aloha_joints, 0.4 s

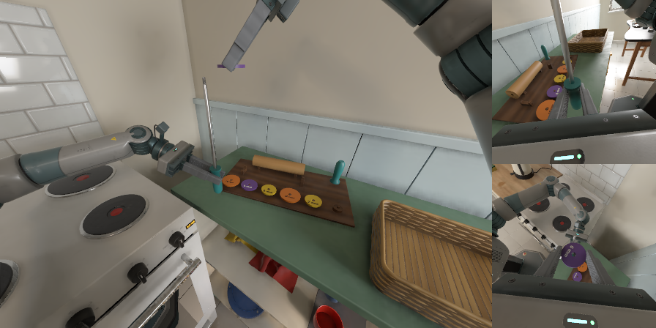R joints 125 17 -76 66 134 -89 154, 568 53 413, -3 61 -79, 100 5 0, 61. L joints 93 55 -88 104 -32 55 -66, 563 105 107, -11 -90 -42, -99 13 0, 25. Torso joints 522. Base. Head 2 31. Camera 145 5 411, 85 3 -52, 4 -100 0
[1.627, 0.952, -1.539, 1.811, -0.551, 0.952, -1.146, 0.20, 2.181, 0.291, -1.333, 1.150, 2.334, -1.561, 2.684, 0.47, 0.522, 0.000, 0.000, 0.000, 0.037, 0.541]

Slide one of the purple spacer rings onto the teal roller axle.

[1.627, 0.953, -1.539, 1.811, -0.550, 0.953, -1.146, 0.00, 2.184, 0.215, -1.333, 1.115, 2.319, -1.530, 2.708, 0.37, 0.522, 0.000, 0.000, 0.000, 0.036, 0.542]
